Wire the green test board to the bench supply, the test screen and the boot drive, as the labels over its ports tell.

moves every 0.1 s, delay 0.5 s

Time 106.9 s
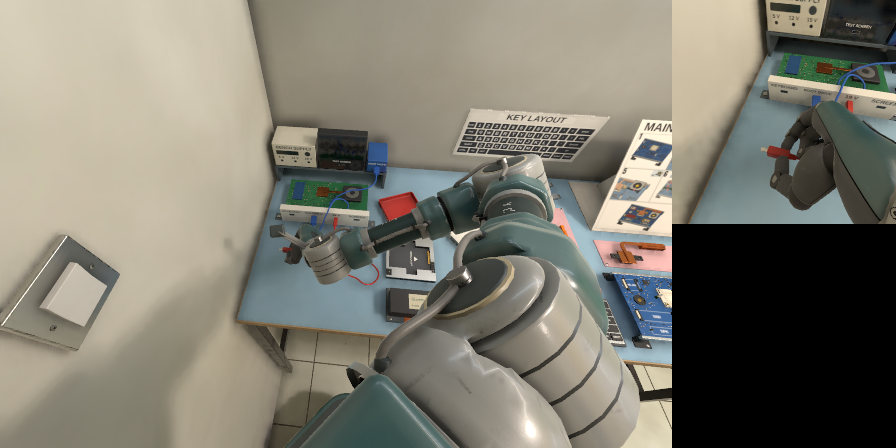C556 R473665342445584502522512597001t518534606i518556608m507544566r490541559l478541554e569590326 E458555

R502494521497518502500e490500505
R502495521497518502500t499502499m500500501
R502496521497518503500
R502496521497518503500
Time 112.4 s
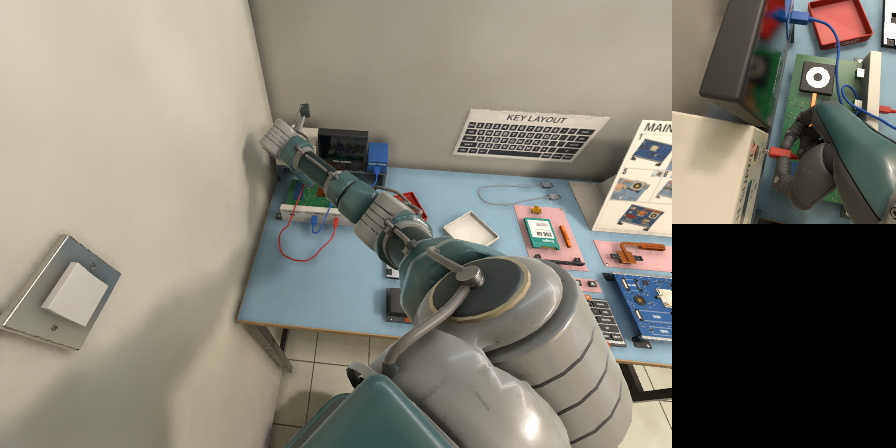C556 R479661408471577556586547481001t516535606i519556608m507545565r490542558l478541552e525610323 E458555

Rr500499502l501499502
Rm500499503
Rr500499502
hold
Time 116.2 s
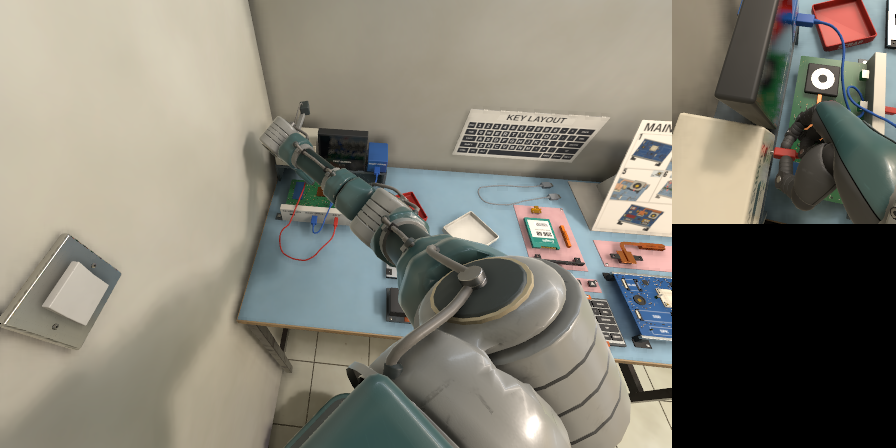C556 R479661410472577557587546481000t514536605i519557609m507545563r490543556l478542551e523609325 E458555

R501497507500502501500
R501496508500502501500t508524484
R501496509500502500500t507524483i506474478
R502496508500501500500
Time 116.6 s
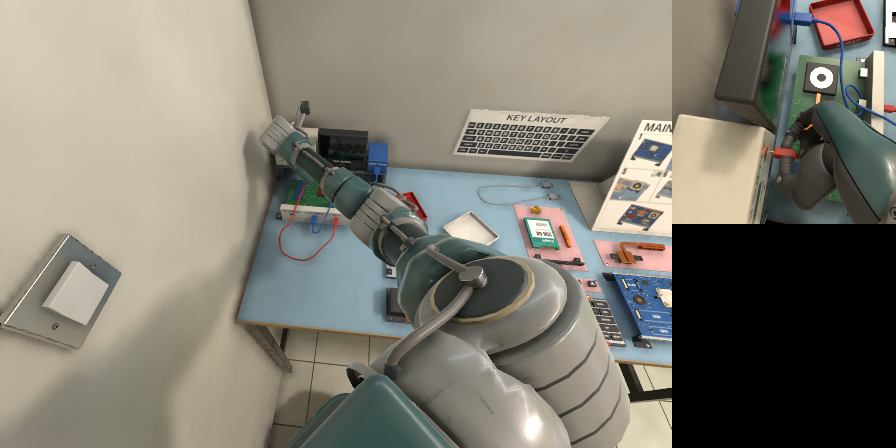C556 R479661410473578557586546478000t514536605i519557609m507545563r490543556l478542551e521608325 E458555

hold
hold
R501497504
R501497502
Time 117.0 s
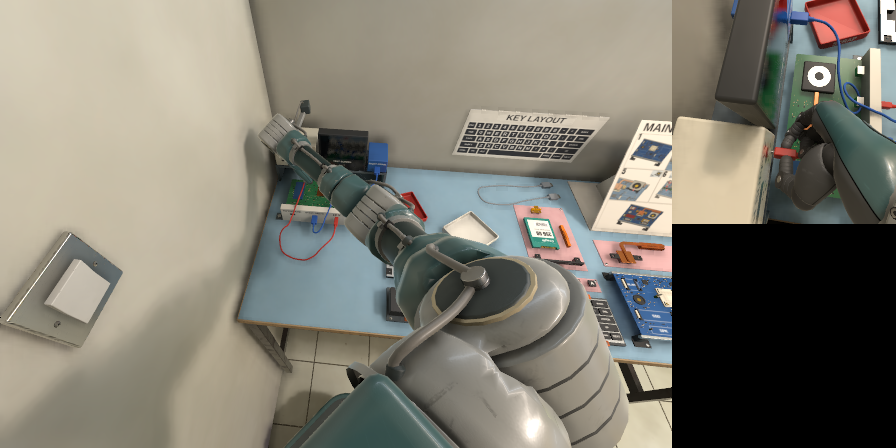C555 R479661411474578557585546475000t514537605i519557609m507545563r490543556l478542551e520608326 E458555

R501498501
R501498499
R501498498
R501498497
hold
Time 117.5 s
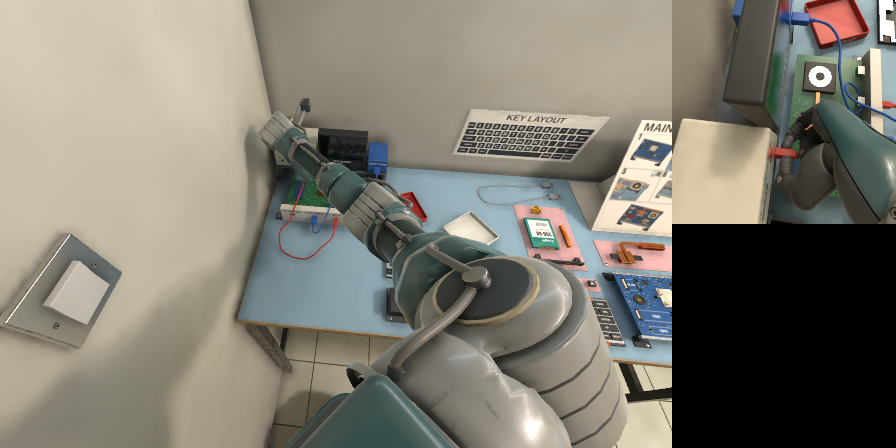C555 R479661412475578557585546474000t514537605i518557609m507545563r490543556l478542551e519607326 E458555

Rt507523484i506475479
hold
Rt507524483i506474478
Rt505519488i504479485
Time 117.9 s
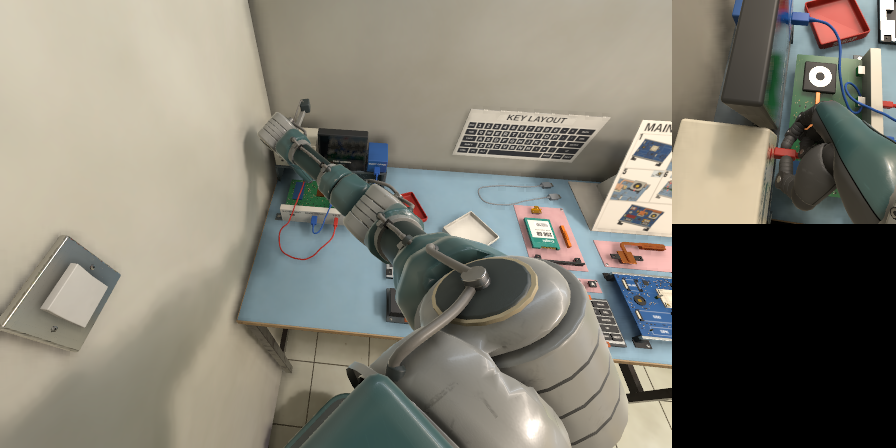C556 R479660411475578557585546475000t514536605i519557609m507545563r490543556l478542551e520608325 E458555

R500499498t502507497i501492496
R500499499t500499500i500501500
Ri500502500
Rt500498500i500503500
Rt500497500i500503500
Rt500494500i499506499m500500502r500499501l500499501
Rt502494501i499506499m500499506r500500503l500499504
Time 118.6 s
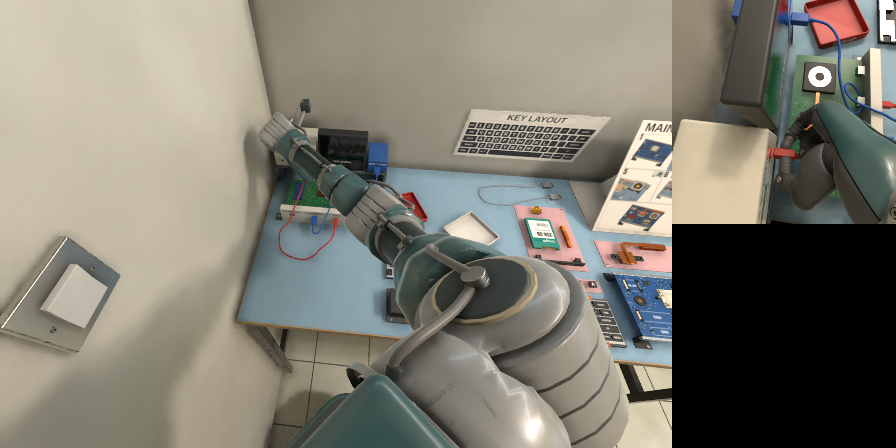C556 R479660411475578557585546474000t514536606i518557610m507545563r490543556l478542551e520608325 E458555

Rt503497500i499504498r500499504l500499503
R500498498t503501501i500500499m500500506r500499503l501498504
R502493496t502502500m500500506r500497504l501499504
R505486493r500498504l501499504
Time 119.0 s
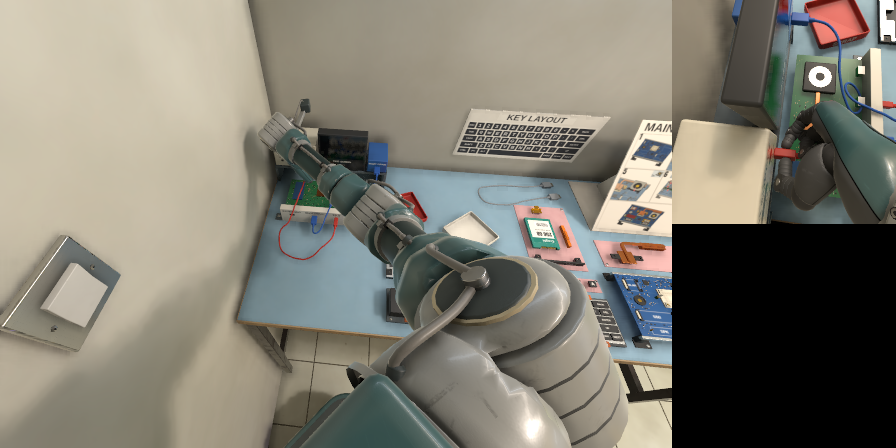C556 R479661411475578557585546474006t514532606i518561610m507545563r490543556l478541551e520608325 E458555

R514478488500499498500l500500503
R523473484500498495500m499500502r500500502
R533476481499496491500r500500502l500500501
R539482478499494489500
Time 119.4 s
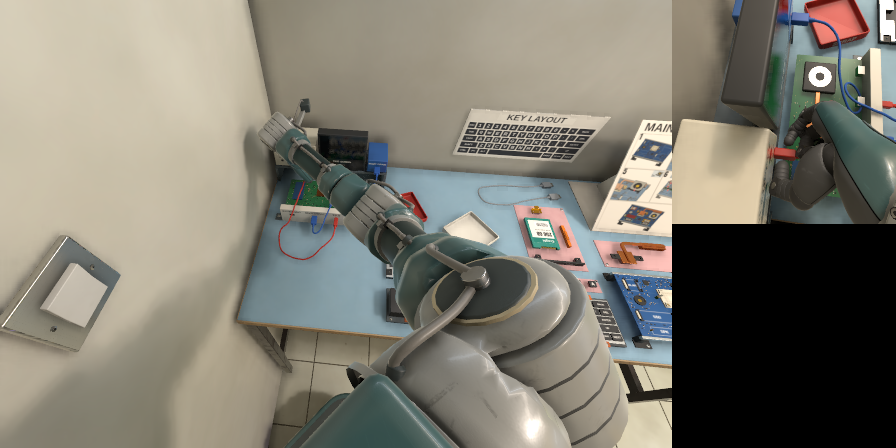C556 R479660411475578557585546475010t516530606i518564608m507544570r490542560l478539555e520608325 E458555

R544487478499494488500e543500495
R546490480499494488500r500500501e544496495
R548495485498494488500e543493495
R549498490499495490500
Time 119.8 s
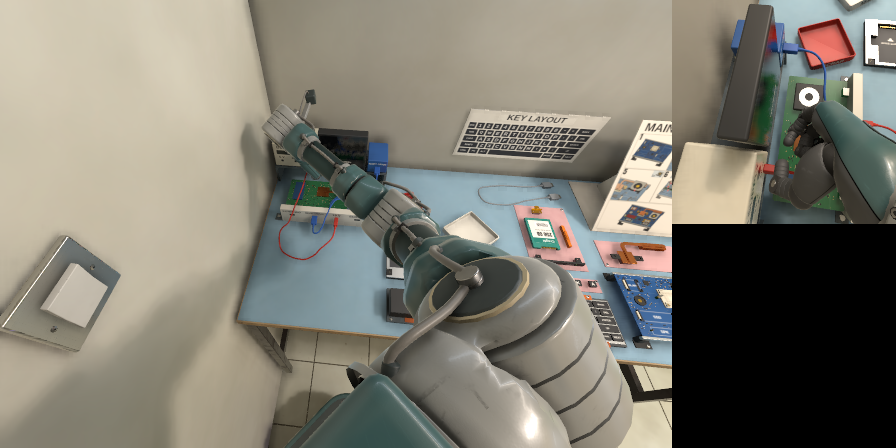C556 R487651406477579557588542476008t517531606i518564608m506544574r490540564l478539559e528609324 E458555

R551500493499496491500
R551500493499496491500
R551501494499496491500
R551503495499496492500e539479491
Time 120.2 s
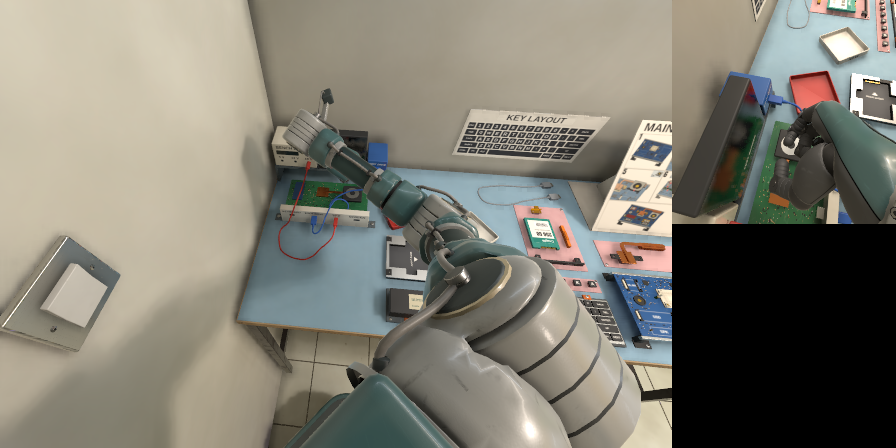C556 R508646397487584553596524485008t517531606i518564608m506544574r490540566l478539559e551609321 E458555

R550505498499497493500e536478491
R550508500500497494500e532479491
R550510502500498495500e528481490
R550511504500498496500e524481491
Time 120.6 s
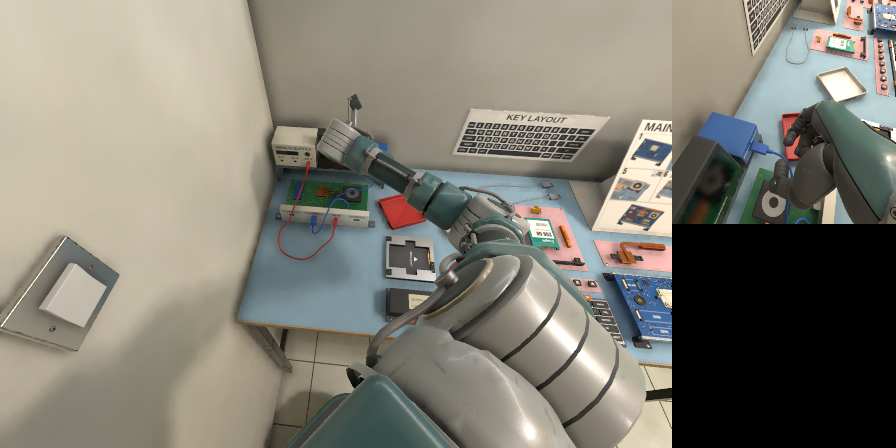C556 R530647395495586551599511491008t517531606i518564608m506544574r490540566l478539559e568604317 E458555

R550512504499498497500e520482492
R549513504499498497500e517483493
R549513504500499496500e514486493
R549514504500499497500
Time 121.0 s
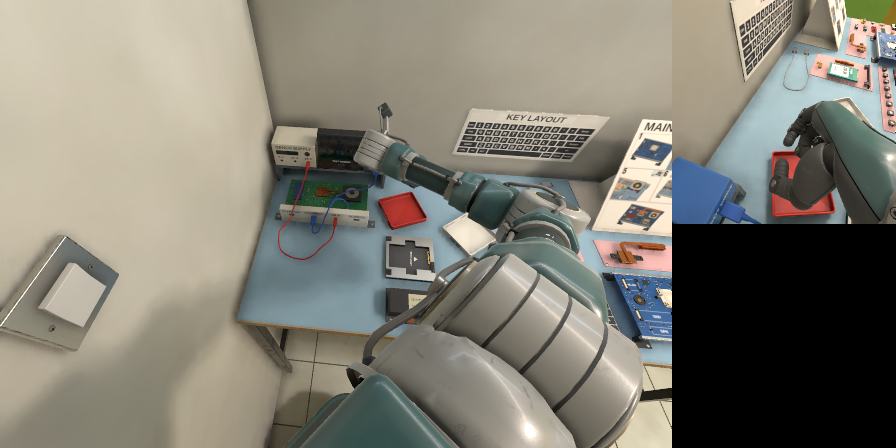C556 R550650395500586551600503495008t517531606i518564608m506544574r490540566l478539559e579597314 E458555

R548516505500499498500
R547519506
R545521506
R541520506
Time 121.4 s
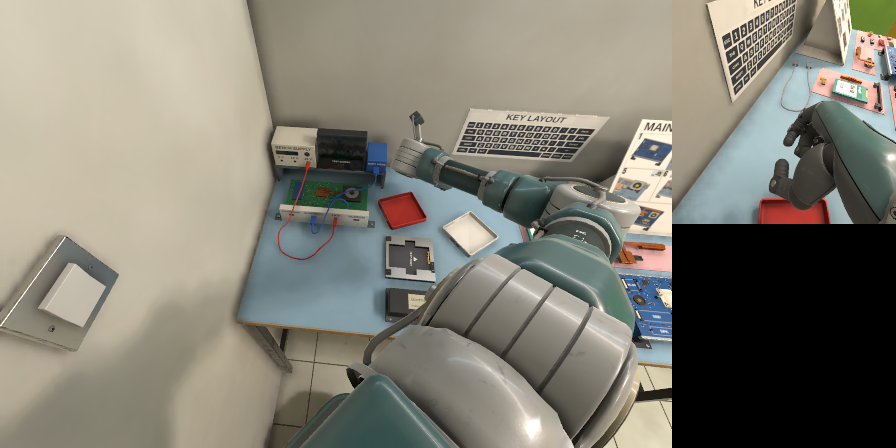C556 R574657398503587550600497498008t517531606i518564608m506544574r490540566l478539559e590588310 E458555

R530515504e494508502
R519509502
R509504500
R502501499
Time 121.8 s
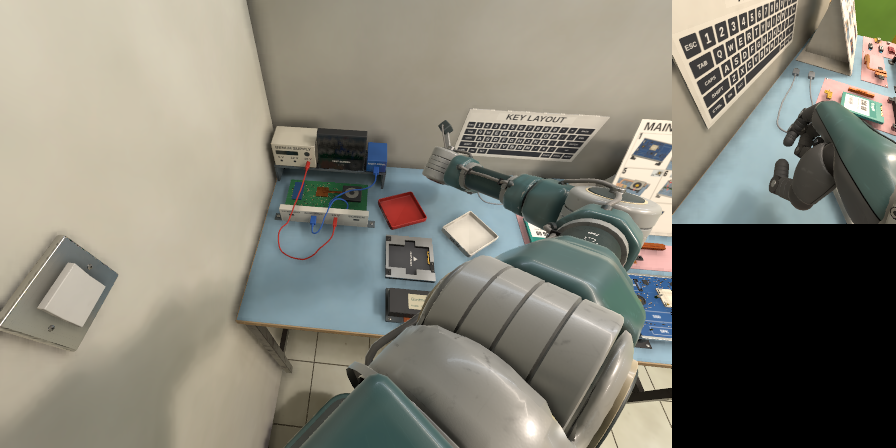C556 R592664401504587550600496499008t517531606i518564608m506544574r490540566l478539559e592587308 E458555

R499499498500500499500
R499499498
hold
R501500499i500499499
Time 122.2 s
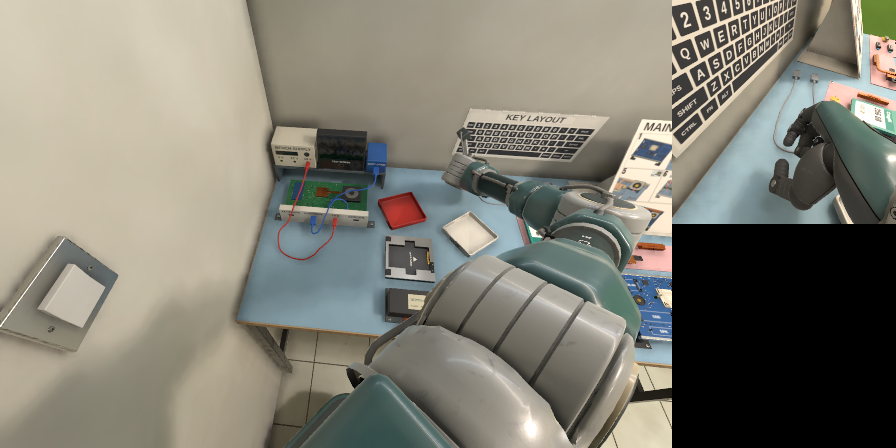C556 R603670403504587550600496499008t517531606i518564608m506544574r490540566l478539559e590590307 E458555

R505505498501501500500t500503499i500497498m500500499r500500499l501500499
R511511498501502500500t501500500i500499500m501500500r499500500l501500500
R516517498500502500500t500502499i500498499m500500499r500500499
R518520498500502500500t501504499i501496499m500500497r500500498l500500498
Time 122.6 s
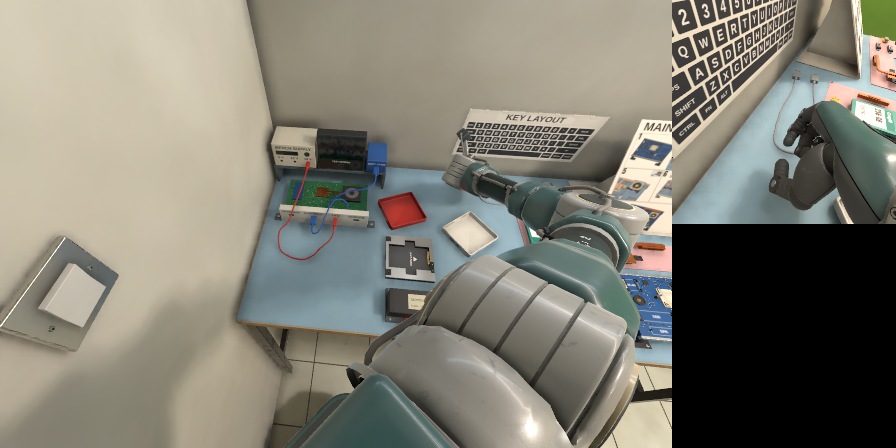C556 R603670403505587550600495499008t517531606i518564608m506544574r490540566l478539559e590590308 E458555

R513520498501502500500t500500501i500500501m500500501r500500501l500500501
R506516498i500501501r500500501l500500501
R501511498m500500502
R500508498
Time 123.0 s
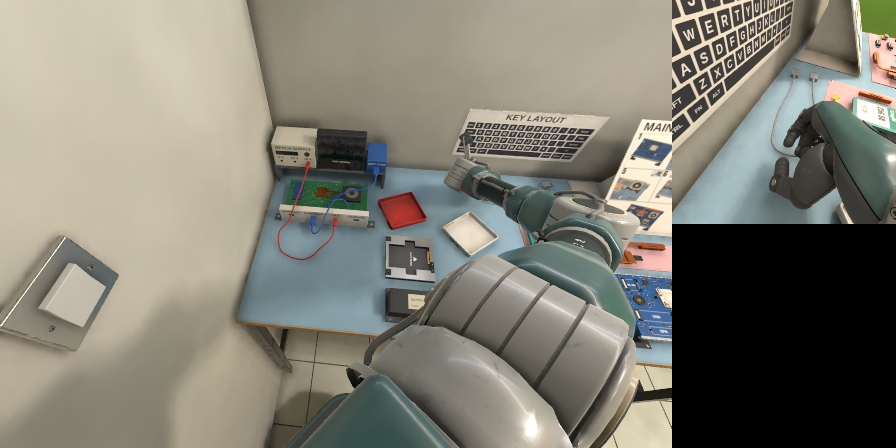C556 R607674403506586550600495497006t518532606i518562607m506543574r490540566l479539559e589592307 E458555

hold
Rt500499500
hold
hold
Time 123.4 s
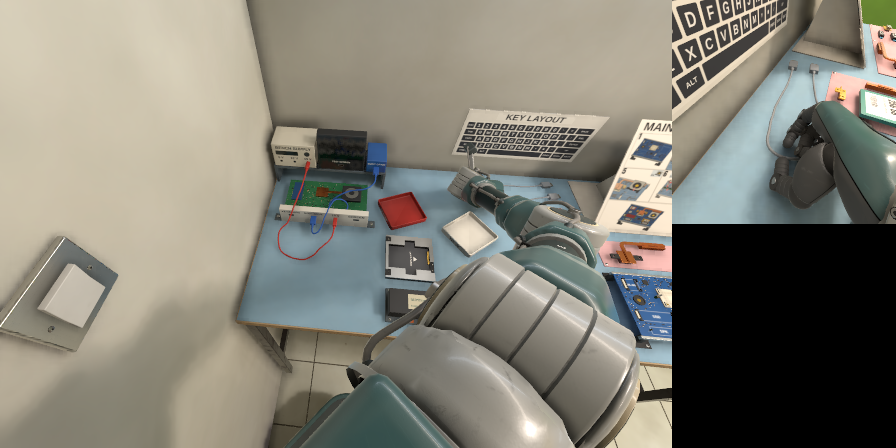C556 R611682403506586550600495496005t518533606i518562608m506543574r490540566l479539560e584599308 E458555

Rt499504501i500495500
hold
Ri500495500
R500501498i501495500
Rt500502500i501495500
Ri501495500
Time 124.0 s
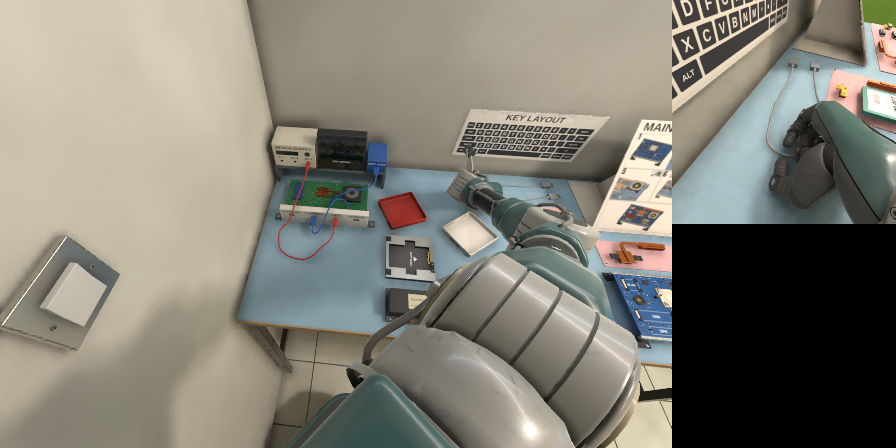C556 R612683403506586550600495496006t518532606i518562608m506543574r490540566l479539560e582600309 E458555

Rt499503500i500495499
Rt499503500i500495499
R500499498t499503500i500495499
R500497498t499504500i501496499
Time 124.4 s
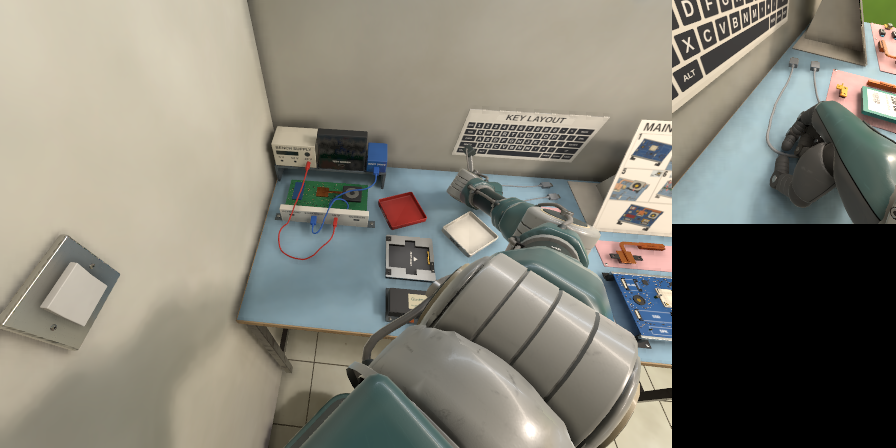C556 R612683404506586551600495496000t518535606i518557608m506543574r490540566l479539560e582600309 E458555

R500492498t499505500
R500487498i500499499
R499482498t499503498i500496497
R496479498500499501500t500505496i501493495m500500498r500501498l500500498
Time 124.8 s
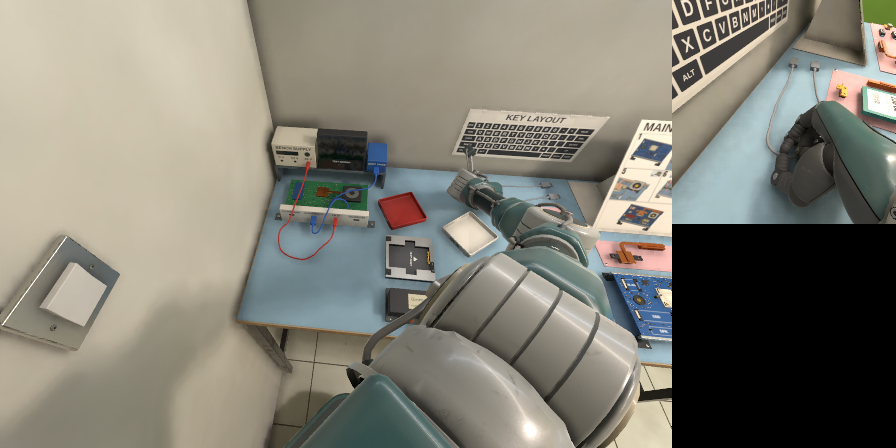C556 R612683403507586550600495496000t518538606i519551608m506543574r490540566l479539560e582600309 E458555

R494474500500497503500t500507495i502491494m500500497r500500497l501500497e516477500
R492469500500496505500m500500497
R489465501500495506500m500500497r500500497l501501497
R488465500499495507500m500500497r500500497
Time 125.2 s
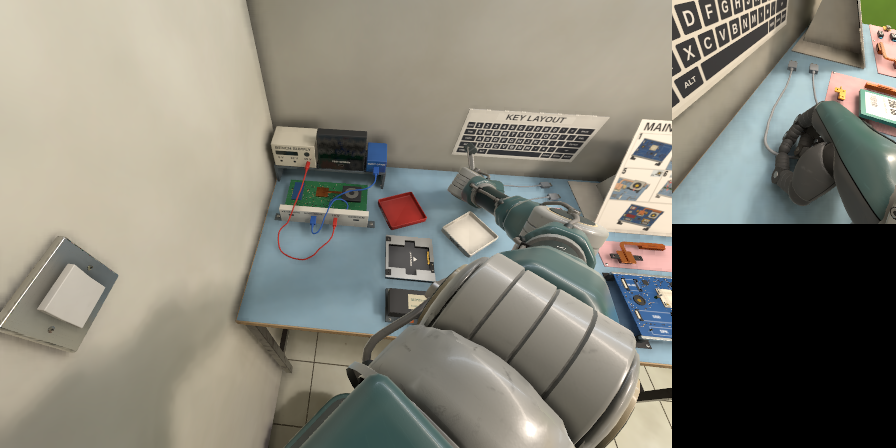C556 R612680403507586551600495495000t518539608i519552609m506543574r490540566l479539560e586597307 E458555

R489469500499495506500m500500497l500500498
R491476500500496505500m500500497r500500497l500500498
R494484500m500500497l500500498e504488499
R497492499500499501500m500500497r500501497l500501498
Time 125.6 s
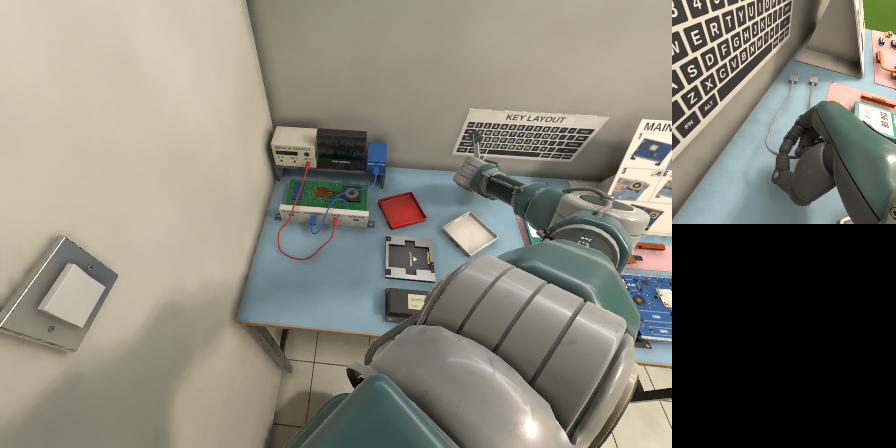C556 R609670403502586551600499499000t518539607i519551609m506543571r490540564l479539557e592588307 E458555

Rm500500497l500501498
Rr500501498l500501498
R500499498m500501498
Rr499501499l500501499
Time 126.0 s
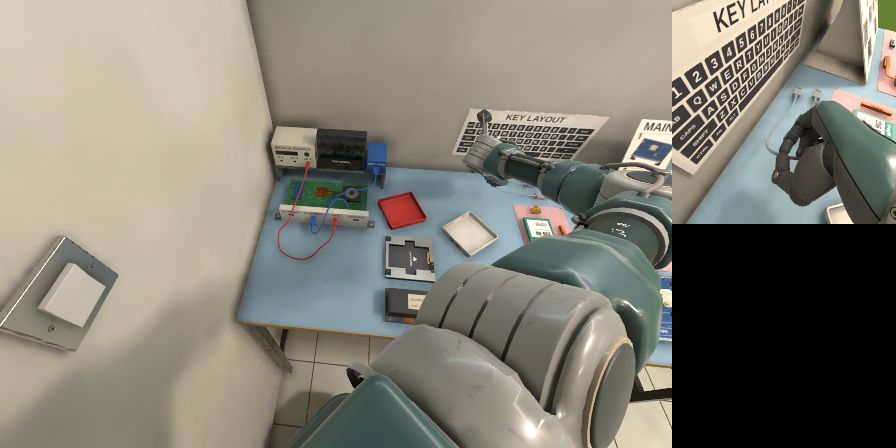C556 R605657404490586550600508505000t518539607i519551609m506543568r490540560l479540554e598575306 E458555

Rr499501499
R500499497m500501499
Rr500501499
hold
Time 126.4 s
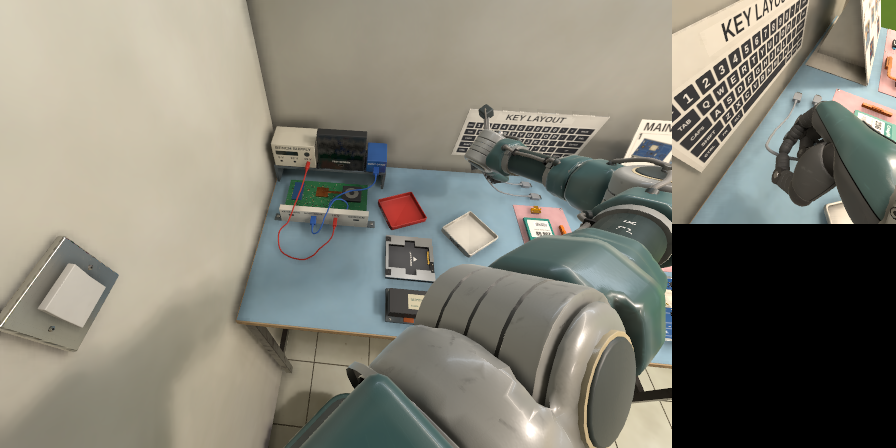C556 R604656404490586550599508506000t518539607i519551609m506543564r490541558l479541552e598575306 E458555

R500499498r500501499
hold
R500498498
R499496498500500501500
R498493498500499501500
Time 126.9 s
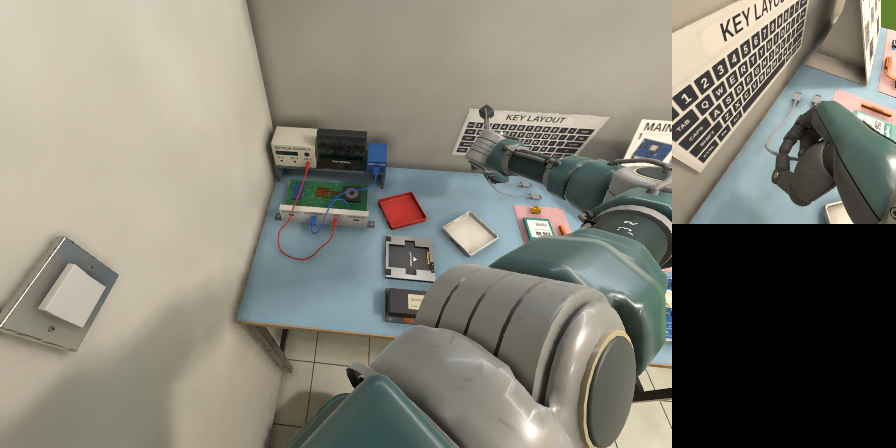C556 R604656404490586550599508506000t518539607i519551609m506545563r490542556l478542551e598575306 E458555

R496488498500498502500
R495483498499498502500e504501493
R494478498499497503500e505506489
R492473498499496504500e505510486
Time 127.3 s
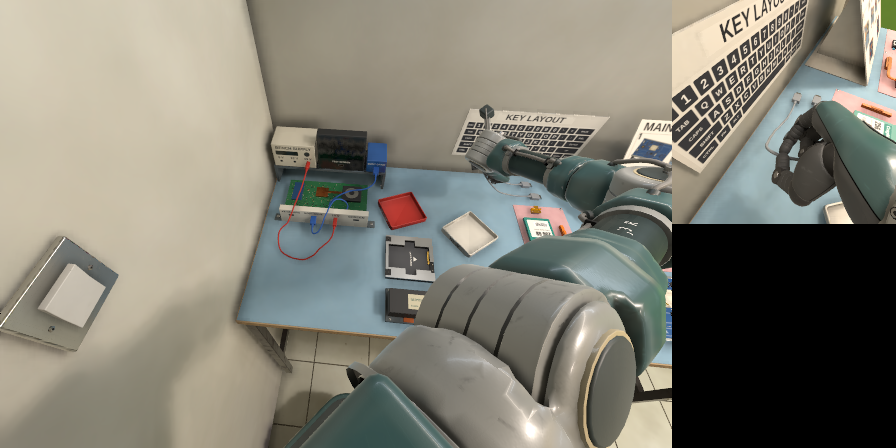C556 R605656404490586550599509506000t518539607i519551609m506545563r490543556l478542551e598575305 E458555

R492469497499495505500e504511487
R491466498499494505500e502512488
R490466498499494506500e501510491
R488466497498495506500e501503496
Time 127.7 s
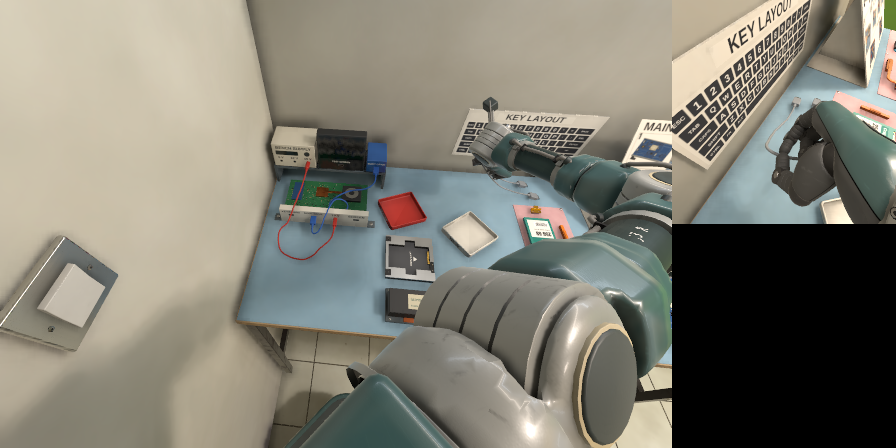C556 R602649404485586548599512509000t518539607i519551609m506545563r490543556l478542551e601575302 E458555

R487467497498495505500
R487467497498495505500
R487468496498495506500
R486468496498495506500
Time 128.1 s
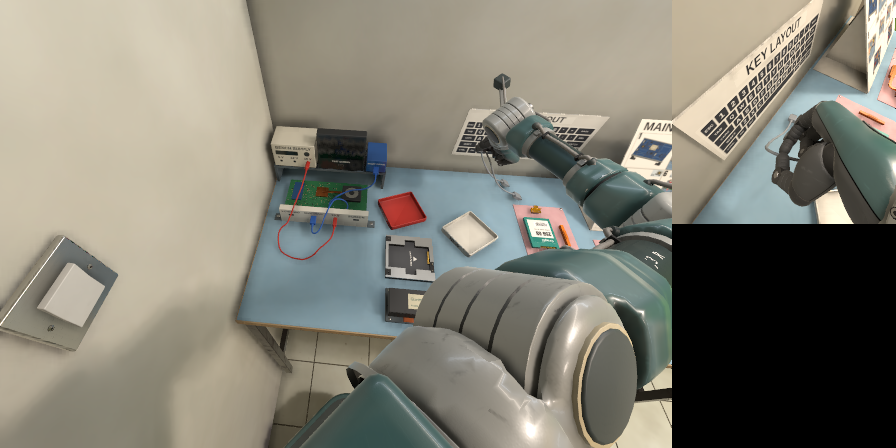C556 R598636403474586545597520516000t518539607i519551609m506545563r490543556l478542551e602580296 E458555

R486470496498495505500
R488473496498496505500e500493505
R490478496499496504500
R492482497499497503500
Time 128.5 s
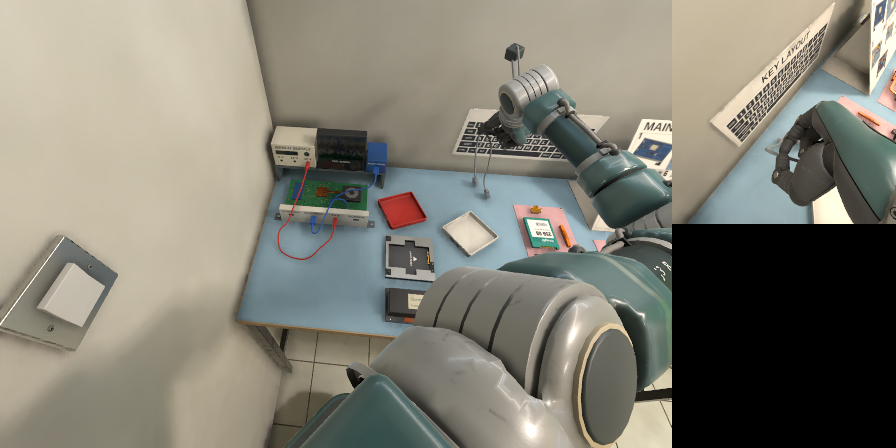C556 R593622402464584540593529522000t518539607i519551609m506545563r490543556l478542551e603580295 E458555

R494487498499498502500
R496492499
R498496499
hold
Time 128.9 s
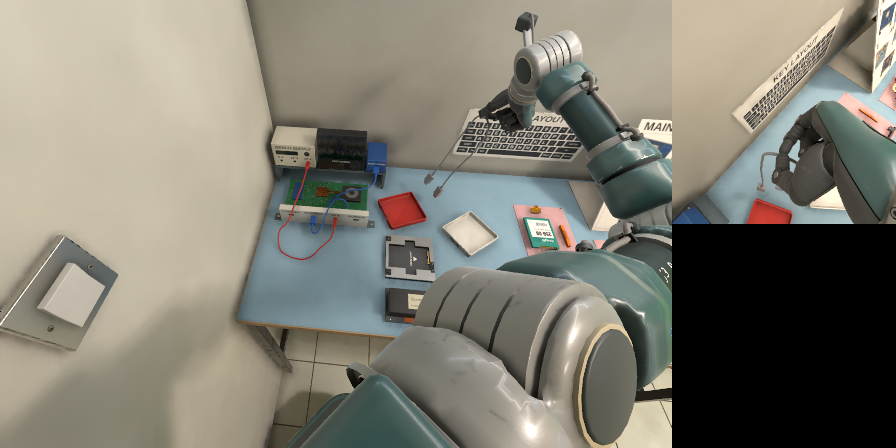C556 R588612401457583536590535526000t518539607i519551609m506545563r490543556l478542551e603579296 E458555

hold
hold
hold
hold
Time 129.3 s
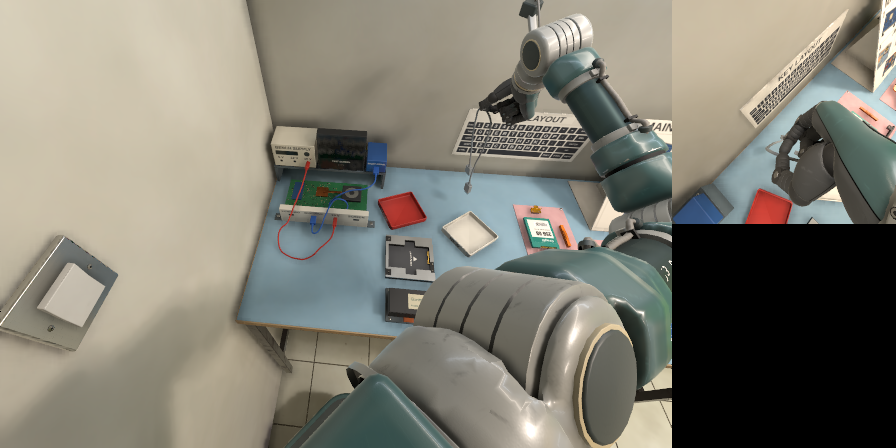C556 R586607400454582534588538528000t518539607i519551609m506545563r490543556l478542551e603578297 E458555

R499499499
hold
R498500499
R499500499
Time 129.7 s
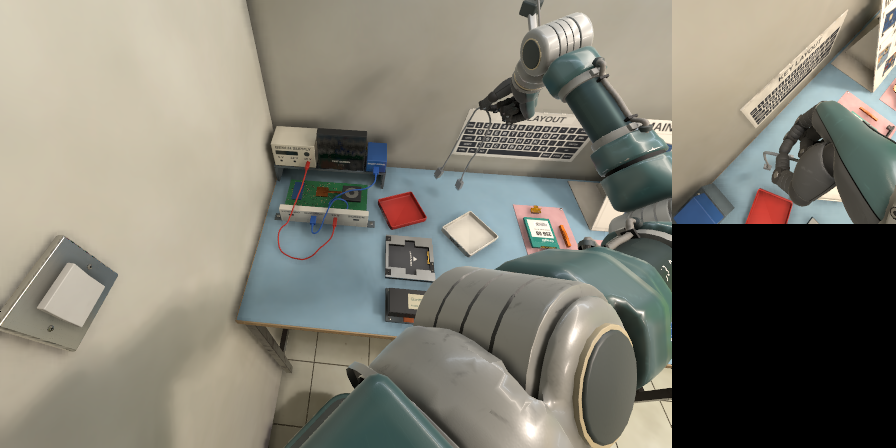C556 R586607400454582534588538528000t518539607i519551609m506545563r490543556l478542551e603578297 E458555

R499499499
hold
hold
hold
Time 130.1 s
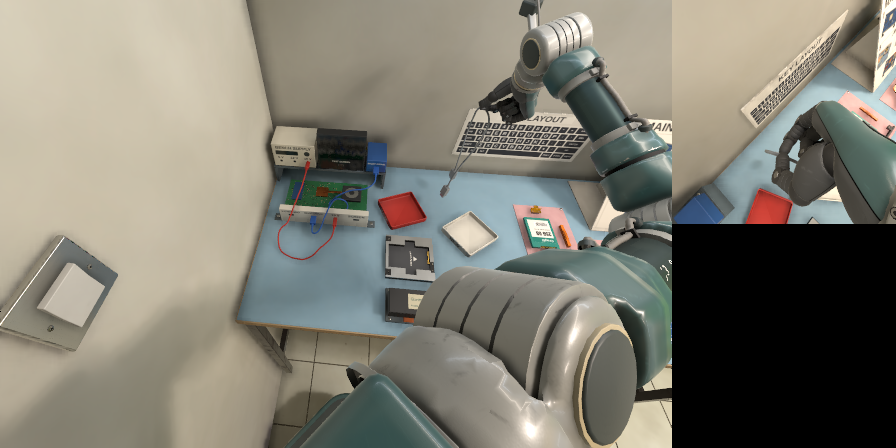C556 R586607400454582534588538528000t518539607i519551609m506545563r490543556l478542551e603578297 E458555

hold
hold
hold
hold
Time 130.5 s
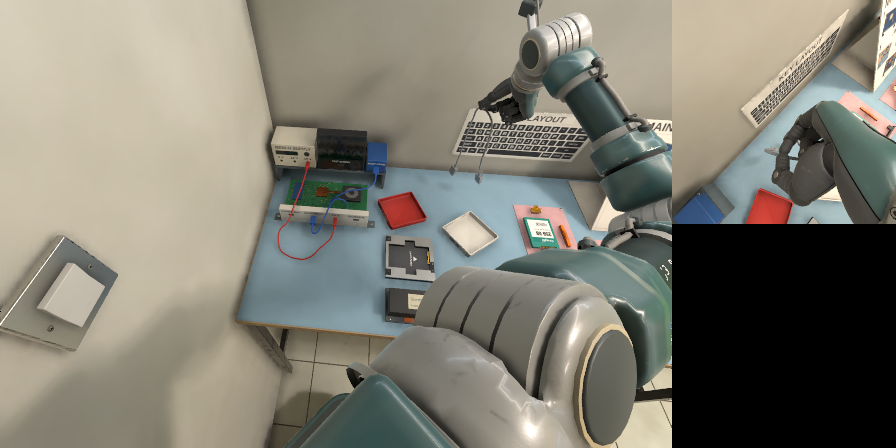C556 R586607401454582534588538528000t518539607i519551609m506545563r490543556l478542551e603578297 E458555

hold
hold
hold
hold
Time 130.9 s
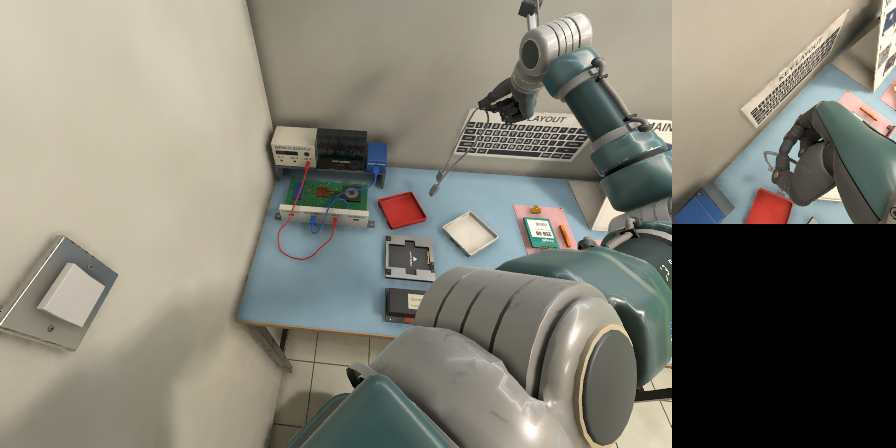C556 R586607401454582534588538528000t518539607i519551609m506545563r490543556l478542551e603578297 E458555

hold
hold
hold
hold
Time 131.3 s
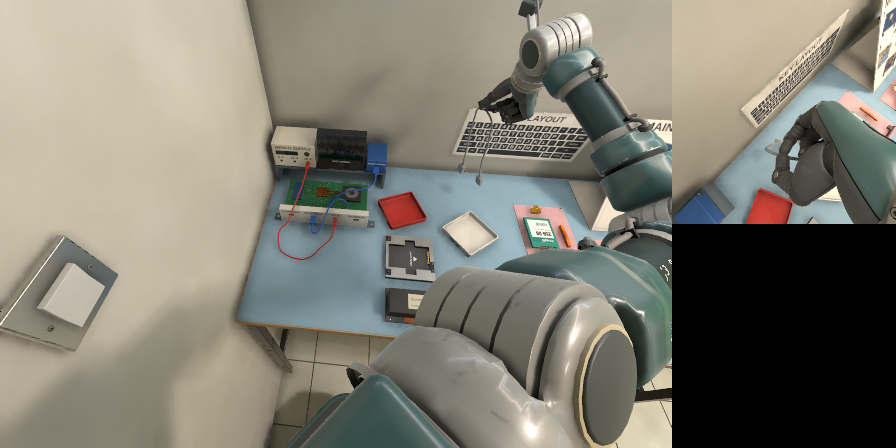C556 R586607401454582534588538528000t518539607i519551609m506545563r490543556l478542551e603578297 E458555

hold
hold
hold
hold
